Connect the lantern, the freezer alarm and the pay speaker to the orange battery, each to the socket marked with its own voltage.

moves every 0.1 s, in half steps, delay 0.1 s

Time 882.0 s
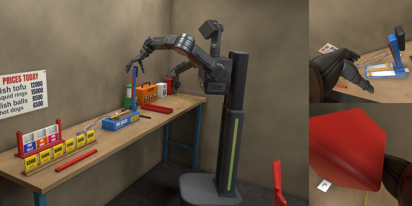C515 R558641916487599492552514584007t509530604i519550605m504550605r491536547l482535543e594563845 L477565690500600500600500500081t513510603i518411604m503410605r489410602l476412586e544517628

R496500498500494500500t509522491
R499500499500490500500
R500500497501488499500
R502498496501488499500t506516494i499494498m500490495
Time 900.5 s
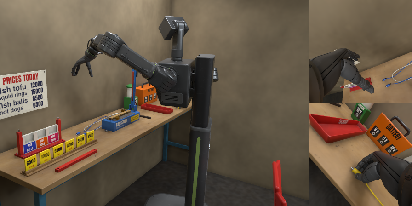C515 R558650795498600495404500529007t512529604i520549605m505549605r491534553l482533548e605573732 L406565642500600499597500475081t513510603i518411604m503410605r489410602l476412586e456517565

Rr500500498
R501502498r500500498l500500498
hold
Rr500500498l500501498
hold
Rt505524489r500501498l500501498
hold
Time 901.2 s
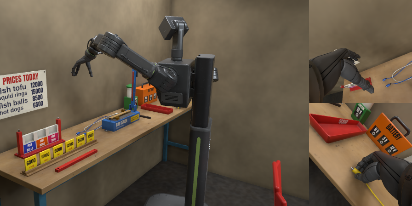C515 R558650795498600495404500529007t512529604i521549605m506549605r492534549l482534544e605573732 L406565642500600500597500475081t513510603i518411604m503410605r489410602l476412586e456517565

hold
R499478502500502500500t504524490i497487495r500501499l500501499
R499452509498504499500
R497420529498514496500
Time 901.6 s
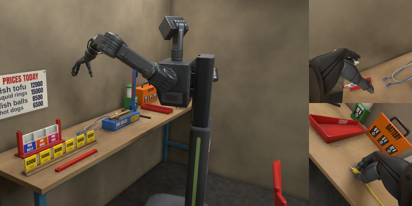C515 R558647796499600495405500530007t512529604i520549605m506549605r492536548l482535542e606571732 L406565642500600499597500475081t513510603i518411604m503410605r489410602l476412586e456517565

R496402550496524495500
R490398580496542492500e474422543
R483408602493556488500
R474426610492568487500
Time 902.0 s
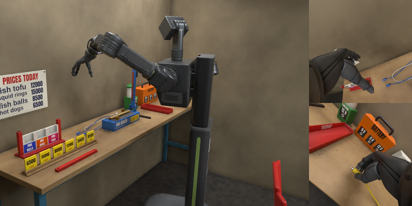C515 R557631807502600492413505548007t512529604i520549605m506549605r492536548l482535542e602559738 L406565642500600500597500475081t513510603i518411604m503410605r489410602l476412586e456517565

R469444607490574486500
R465460592489576488500
R463472577488578489500
R461482558487578491500
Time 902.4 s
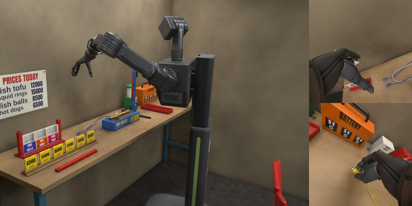C515 R551624824504598483441516579007t512529604i520549605m506549605r492536548l482535542e589549749 L406565642500600499597500475081t513510603i518411604m503410605r489410602l476412586e456517565

R459488543486580493500
R457496524484578494500
R454502508483578496500t505524490r500501499
R450508488482578498500
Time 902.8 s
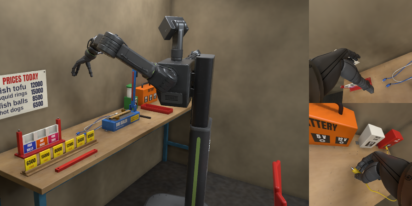C515 R545622829499596474477525594007t512529604i520549605m506549605r492536547l482535542e580546754 L406565642500600499597500475081t513510603i518411604m503410605r489410602l476412586e456517565

R447514472483580501500
R442524454483580503500
R438536442484578506500
R435552435486568507500
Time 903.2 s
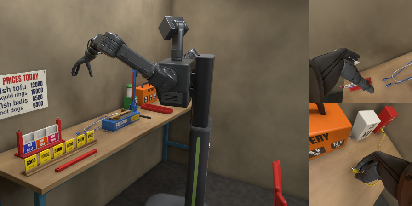C515 R535625824485593468519535592007t513529604i520549605m506549605r492537547l481535542e573544757 L406565642500600499597500475081t513510603i518411604m503410605r489410602l476412586e456517565

R436564438488558507500
R449562454492540504500
R465552474495524504500
R481534489
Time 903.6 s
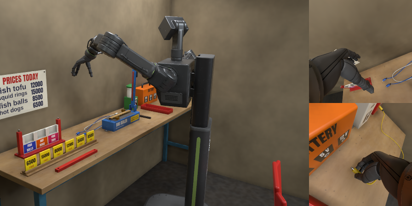C515 R525636815472591469545541579007t513529604i520549605m506549605r492537547l481535542e569547759 L406565642500600499597500475081t513510603i518411604m503410605r489410602l476412586e456517565

R491520496
hold
R499502497
hold
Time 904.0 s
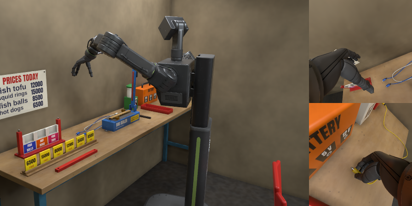C515 R523639815470590468547543577007t513529604i520549605m506549605r492537547l481535542e567550760 L406565642500600500597500475081t513510603i518411604m503410605r489410602l476412586e456517565

hold
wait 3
R486502507498500499500
R468506519498498496500
R445510533496494495500
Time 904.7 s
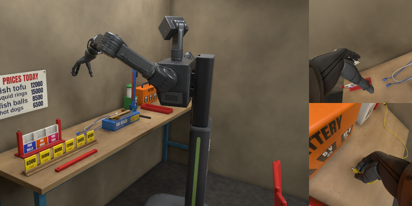C515 R521640815471590468547543577007t513529604i520549605m506549605r492537547l481535542e567550761 L406565642500600500597500475081t513510603i518411604m503410605r489410602l476412586e456517565

R433510539498494496500
R436506534499496497500
R450502524501498498500
R469498513
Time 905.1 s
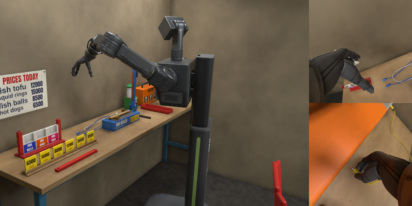C515 R510642822474590466546543578007t513529604i520549605m506549605r492537547l481535542e556563763 L406565642500600499597500475081t513510603i518411604m503410605r489410602l476412586e456517565

hold
R497498501
hold
hold
hold
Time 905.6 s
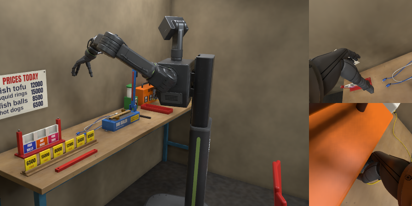C515 R508642823474590466546542578007t513529604i520549605m506549605r492537547l481535542e554564764 L406565642500600500597500475081t513510603i518411604m503410605r489410602l476412586e456517565

R498498499
R496496499500498500500t506524490i497486495m499488494
R493496500
R493498500
R492498502500502500500
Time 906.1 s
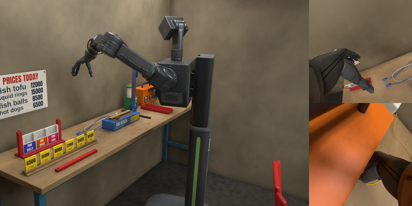C515 R508641823475590466545543578007t514529605i520549606m506548605r492537547l481535542e553565764 L406565642500600500597500475081t513510603i518411604m503410605r489410602l476412586e456517565

R493498503500504500500
R493498503500508500500
R492498502500512500500
R492498502
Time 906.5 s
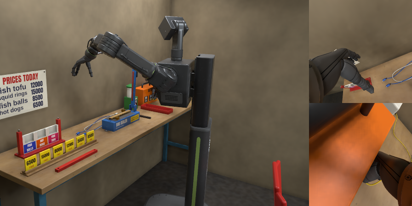C515 R507641824474590466547543577007t513529605i520549606m506548605r492537547l481535542e552566764 L406565642500600500597500475081t513510603i518411604m503410605r489410602l476412586e456517565

hold
hold
hold
R496498499500504500500
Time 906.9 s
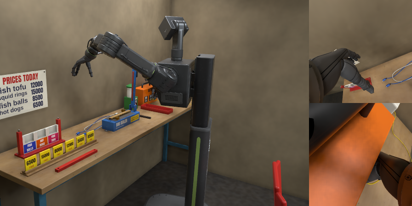C515 R506641824473590467550543575007t512529605i520548606m506548605r492537547l481535542e551567764 L406565642500600500597500475081t513510603i518411604m503410605r489410602l476412586e456517565

R494498501500506500500
R494498501500508500500
R493498503
R494500501499506502500
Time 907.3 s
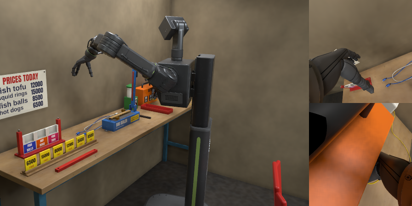C515 R506641824473590467553542574007t511529605i520548606m506548605r492537547l481535542e550568764 L406565642500600500597500475081t513510603i518411604m503410605r489410602l476412586e456517565

hold
Rt509525489m499489495
R493498500
hold
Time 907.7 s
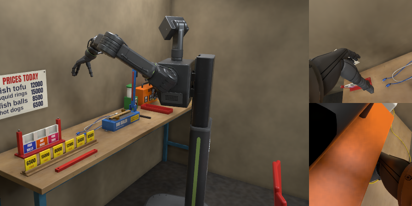C515 R506642825472590467554543572007t511529605i520548606m506548605r492537547l481535542e549568764 L406565642500600500597500475081t513510603i518411604m503410605r489410602l476412586e456517565

hold
R497498498502494501500
R499498497502490501500t510524490i498489495
R501498496503488502500
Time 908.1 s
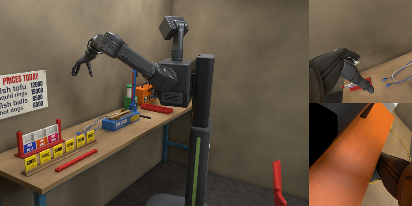C515 R506642825472590467553543573007t511529605i520548606m506548605r492537547l481535542e549568764 L406565642500600500597500475081t513510603i518411604m503410605r489410602l476412586e456517565

R502498497502488504500t507518493i498491496m499492496
Rt502506498i499497499m500497499
Rt499500500i499500500m500501500
R501498498500498500500t499499500i500501500m500502500
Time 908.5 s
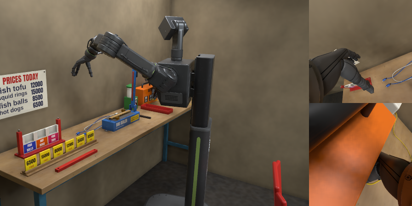C515 R506642824473590466548543577009t512527605i520549606m506548605r492537547l481535542e551567764 L406565642500600499597500475081t513510603i518411604m503410605r489410602l476412586e456517565

Rt499499500i500501500m500502500
Rt500498500i500502500m500503500
Rt500495500i500506500m500505500r500499501l500499501
Rt501496500m500505500l501498502
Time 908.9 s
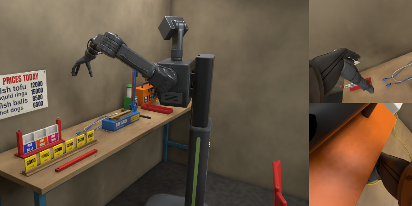C515 R506642824474590466547543577014t511525605i519551606m506552605r492537547l481535542e551567764 L406565642500600500597500475081t513510603i518411604m503410605r489410602l476412586e456517565

Rr500499504l500499503
Rt501500500r500497504l501499505
Rr500499506
Rr500499504l500500503
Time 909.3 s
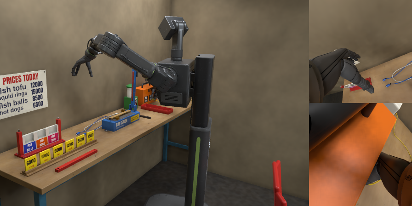C515 R506642824474590466547543577021t512522605i520556606m506556605r492534551l482534546e551567764 L406565642500600500597500475081t513510603i518411604m503410605r489410602l476412586e456517565

Rl500500501
R503498495503492502500r500500502l500500501
R507500493504486505500l500500501
R508502491506480506500
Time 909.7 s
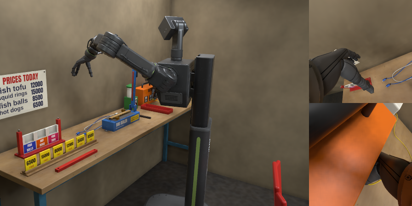C515 R506642824474590466546542578021t512522605i520556606m506556605r492534555l482533549e552567764 L406565642500600499597500475081t513510603i518411604m503410605r489410602l476412586e456517565

R511502491504480508500
R510502492506478506500l500499501
R510500492506480506500
R507500493504486505500
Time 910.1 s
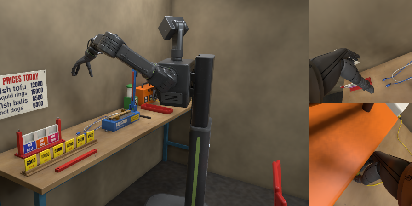C515 R508643823475590466534542584021t512522605i520556606m506556605r492534555l482533550e555564764 L406565642500600500597500475081t513510603i518411604m503410605r489410602l476412586e456517565

hold
R502498497
Rt501505500i500496500m500497500
Rt501507500i500493500m500495500
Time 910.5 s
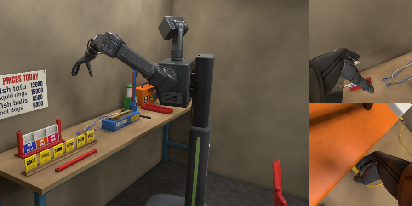C515 R508643823475590466530541586021t512523605i520556606m506556605r492534555l482533550e557562763 L406565642500600500597500475081t513510603i518411604m503410605r489410602l476412586e456517565

Rt500507500m500495500
Rt500507500i500493500m499494500
Rt500501499i500498499m500494500
Rm500494500
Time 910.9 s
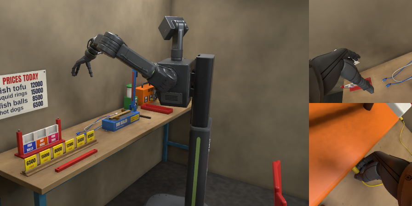C515 R508643823474590466530541586009t512529606i520551607m505549606r492534555l482533550e557562763 L406565642500600500597500475081t513510603i518411604m503410605r489410602l476412586e456517565

Rm500494500
Rt501507498i500495499m500499499
Rt502516496i499491498m499497497r500500498l501501498
Rt503522492i498488496m499494495
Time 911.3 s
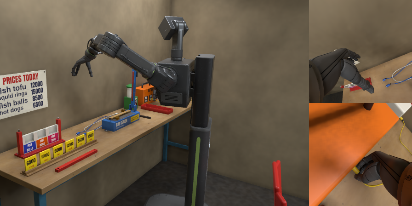C515 R508643823474590466530541586006t512529604i520550606m505544605r492534555l482533550e557562763 L406565642500600499597500475081t513510603i518411604m503410605r489410602l476412586e456517565

Rt503522491i497487495m499492495r500500497
R498496499t503521491l500500498
R494496501r500500498
R492494502r500500498l500500498
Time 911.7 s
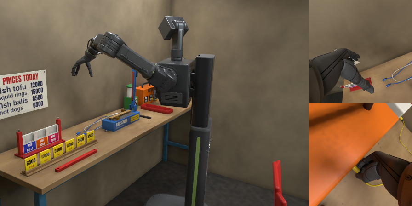C515 R508643823475590466530541586002t511532604i519549606m505544604r492534552l482533547e557562763 L406565642500600500597500475081t513510603i518411604m503410605r489410602l476412586e456517565

R489494502r500500498l500500498
R487494501
R486496503m500493497r500500498l500501498
R483496503
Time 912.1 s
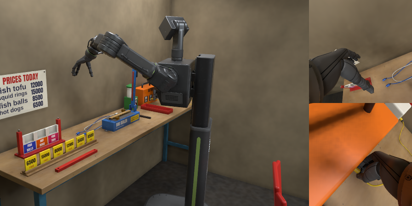C515 R508642823475590466530541586002t509532604i519549606m505544604r492534550l482533545e556563763 L407564642500600500597500475081t513510603i518411604m503410605r489410602l476412586e456517565

R483496503
Rr500501498l500501499
R486496500
hold
hold
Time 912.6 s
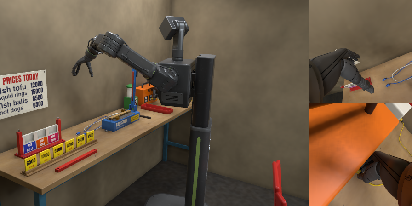C515 R507642824475591466531541586000t506533603i519549606m505543604r492535548l482535543e555564763 L407564642500600500597500475081t513510603i518411604m503410605r489410602l476412586e456517565

R484494499r499501499l500500499 L497502498
hold
R483496501
hold
R483498501
R481498499
R479498498
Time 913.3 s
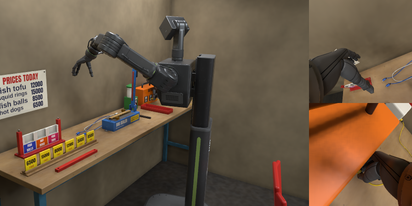C515 R507642824475591466531541586000t506533603i519549606m505543604r491535547l482535542e555564764 L407564642500600500597500475081t513510603i518411604m503410605r489410602l476412586e456517565

R479496498
R479494498
hold
R480492501
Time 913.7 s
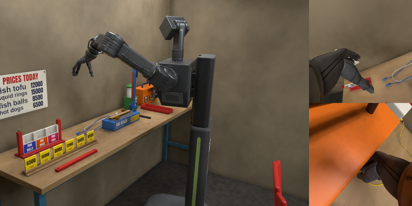C515 R507642823475591466531541586000t506534603i519549606m505543604r491535547l482535542e555564764 L407564642500600500597500475081t513510603i518411604m503410605r489410602l476412586e456517565

R481492504
hold
R480494501
hold
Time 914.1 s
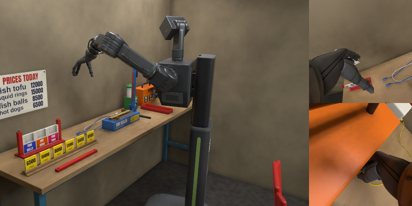C515 R507642823475591465531541586000t506534603i519549606m505543604r491535547l482535542e555564764 L407564642500600500597500475081t513510603i518411604m503410605r489410602l476412586e456517565

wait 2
R481492504
hold
R479492506
R479494506
R478496504
R476498503
R476498501
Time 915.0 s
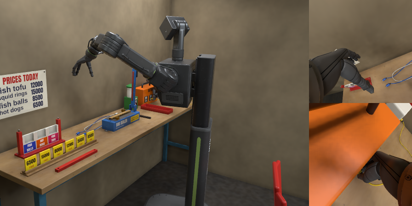C515 R507642824475591465531541586000t505533603i519549606m505542604r491535547l482535542e554565764 L407564642500600500597500475081t513510603i518411604m503410605r489410602l476412586e456517565

R474496499
R476492501
R477490502
R481486504
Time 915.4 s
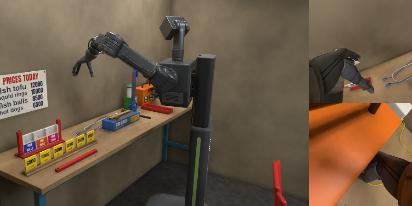C515 R506643823475591465531541586000t506533603i519549606m505543604r491535547l482535542e554565764 L407564642500600499597500475081t513510603i518411604m503410605r489410602l476412586e456517565

hold
R481488504
R481490504
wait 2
R481488507
R482484509
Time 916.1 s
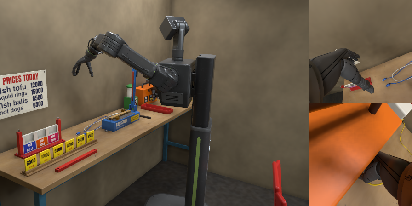C515 R506643823475591465531541586000t506533603i519550606m505543604r491535547l482535542e554565764 L407564642500600500597500475081t513510603i518411604m503410605r489410602l476412586e456517565

R483486511
R484488509
R486492507
R487494506
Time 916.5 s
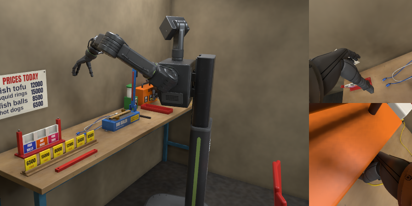C515 R506643824475590465531541586001t506533603i519549606m505543604r491535547l482535542e554565764 L407564642500600500597500475081t513510603i518411604m503410605r489410602l476412586e456517565

R487494501
R487492498
R488490497
R489488498
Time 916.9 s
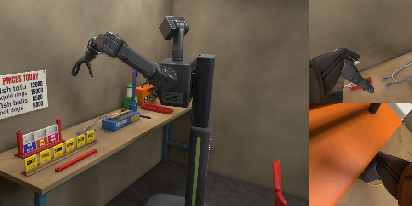C515 R506643823475590465530541586000t506533603i519549606m505543604r491535547l482535542e554565764 L407564642500600499597500475081t513510603i518411604m503410605r489410602l476412586e456517565

R491486499
R494486501
R497488501
R497490501
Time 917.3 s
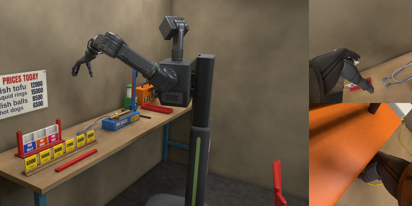C515 R506643823475590465530541586000t507534603i519550606m505543605r491535547l482535542e555564764 L406565642500600499597500475081t513510603i518411604m503410605r489410602l476412586e456518565

R500492500
R501492498
hold
hold
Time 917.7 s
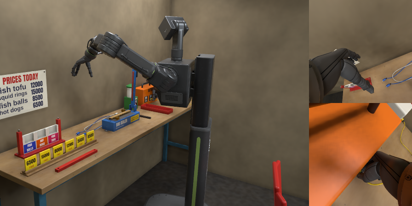C515 R507643823475590465530541586000t508534603i519550606m505543604r491535547l482535542e555563763 L406565642500600499597500475081t513510603i518411604m503410605r489410602l476412586e456517564

R500492500
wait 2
R501492498
R504492498
R507492497
R508492496
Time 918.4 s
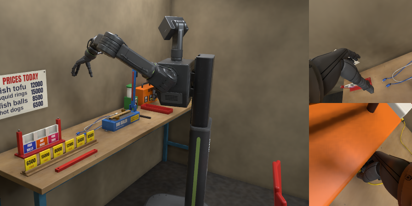C515 R507643823474590466530541586000t508534603i519550606m505543604r491535547l482535542e556563763 L406565642500600499597500475081t513510603i518411604m503410605r489410602l476412586e456517564

R502496497
R501494498
hold
hold
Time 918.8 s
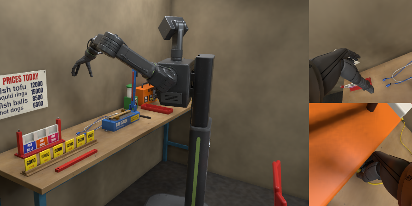C515 R507643823474590466530541586000t510535603i520550606m505542604r491535547l482535542e556563763 L406565642500600500597500475081t513510603i518411604m503410605r489410602l476412586e456517564

hold
hold
R502498497
hold
hold
R501496498
R501498498
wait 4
R501496498t505515494i498488496m499496497r500501501l500500501
R500492500t504505498i500495498m500503500r500500503
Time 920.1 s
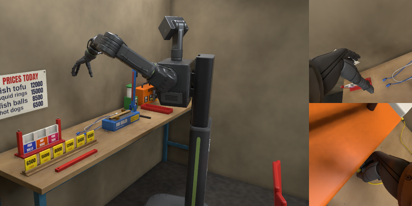C515 R507643823474590466530541586000t510535603i519549606m505542603r491536547l481535543e556563763 L406565642500600500597500475081t513510603i518411604m503410605r489410602l476412586e456517565

R501490503t503493501i500503499m500511501r500498507l500499504
R501490503t503488502i500506500m501514502r500499504l501497505
Rt503488501i500506499m500512501l501498505
Rt503490501i500505500m500506501r500500502
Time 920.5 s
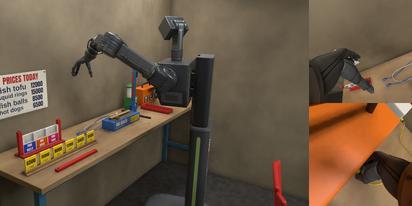C515 R507642823474590466530541586017t512525604i520555605m505555605r491534552l482533548e556563763 L406565642500600499597500475081t513510603i518411604m503410605r489410602l476412586e456517565

Rt500496500i500502500
Rt499500500l500500502
Rt499502500i500499500r500500502l500500501
Rm500499500
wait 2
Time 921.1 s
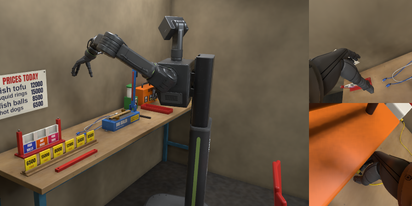C515 R507642823474590466530541586021t512522605i520556605m505556605r491534555l482533550e556563763 L406565642500600500597500475081t513510603i518411604m503410605r489410602l476412586e456517565

R519484496t500495500i500505500m500505500
R539468495t500491500i500509500m500509500
R569454498
R592448503m500505500
R614454516
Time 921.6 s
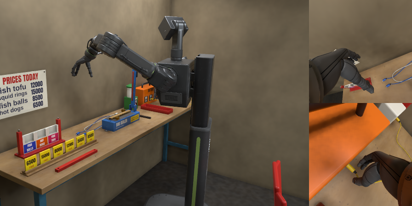C515 R512639823474590466530541586036t512515605i520564605m505563605r491534555l482533550e560558763 L406565642500600499597500475081t513510603i518411604m503410605r489410602l476412586e456517565

R624460527
R624464530
R614466528
R593468519
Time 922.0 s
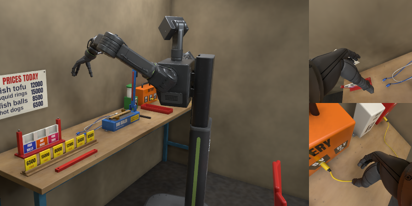C515 R531632827474590466530541586039t512514605i520565605m505565605r491534555l482533550e567549760 L406565642500600500597500475081t513510603i518411604m503410605r489410602l476412586e456517565

R572472512
R544482506
hold
R507496500
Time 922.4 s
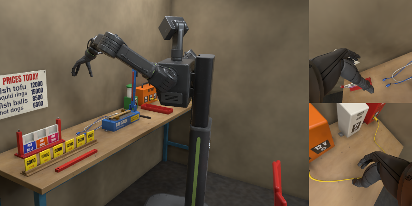C515 R545627830474590466530541586039t512514605i520565605m505565605r491534555l482533550e570546759 L406565642500600500597500475081t513510603i518411604m503410605r489410602l476412586e456517565

hold
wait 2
Rt500499500i500502500
Rt500494501i499507501m500491496
Rt500486501i496516501m499478483
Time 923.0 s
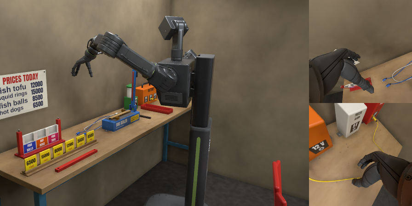C515 R545627830474590466530541586040t512513605i520566605m505565605r491534555l482533550e571546759 L406565642500600500597500475081t513510603i518411604m503410605r489410602l476412586e456517565

Rt500480499i495520499m500473467
Rt501482498i495516497m500483467
Ri496508498m501493478
Rm500499489
